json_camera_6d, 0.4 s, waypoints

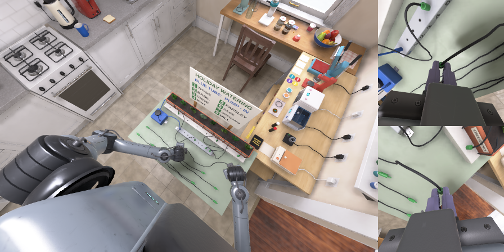R 261 275 784, 21 24 95, 92 -37 -11, 9. L -56 155 897, 1 0 100, -6 100 0, 10. Base. Camera 1891, 0 -31 -95
{"right": {"position": [0.261, 0.275, 0.784], "rotation": [-0.322, -0.898, 0.301, 0.923, -0.368, -0.111], "gripper": 0.009}, "left": {"position": [-0.056, 0.155, 0.897], "rotation": [0.998, 0.063, -0.010, -0.063, 0.998, -0.002], "gripper": 0.010}, "base": [0.000, 0.000, 0.000]}

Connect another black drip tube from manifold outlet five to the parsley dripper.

{"right": {"position": [0.273, 0.227, 0.799], "rotation": [-0.184, -0.980, 0.081, 0.973, -0.193, -0.124], "gripper": 0.000}, "left": {"position": [-0.015, 0.153, 0.883], "rotation": [0.967, -0.173, -0.184, 0.166, 0.985, -0.055], "gripper": 0.000}, "base": [0.000, 0.000, 0.000]}
